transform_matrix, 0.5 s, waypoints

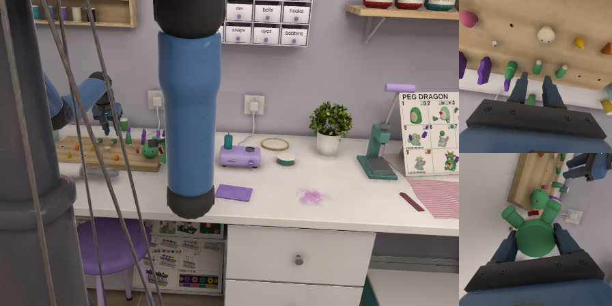R 556 23 110, 67 52 -54, 25 53 81, 72. L 682 316 72, 35 8 -93, -21 98 0, 32. Base. Camera -530 -437 626, 88 21 -42, 25 -97 4
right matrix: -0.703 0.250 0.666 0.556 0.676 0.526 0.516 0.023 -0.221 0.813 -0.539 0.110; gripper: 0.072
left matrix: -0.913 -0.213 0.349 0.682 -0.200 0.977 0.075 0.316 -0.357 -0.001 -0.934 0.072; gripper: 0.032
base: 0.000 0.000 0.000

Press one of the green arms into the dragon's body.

right matrix: -0.704 0.238 0.669 0.556 0.671 0.530 0.518 0.022 -0.231 0.814 -0.533 0.111; gripper: 0.062
left matrix: -0.908 -0.213 0.362 0.685 -0.195 0.977 0.085 0.318 -0.371 0.006 -0.928 0.069
base: 0.000 0.000 -0.001
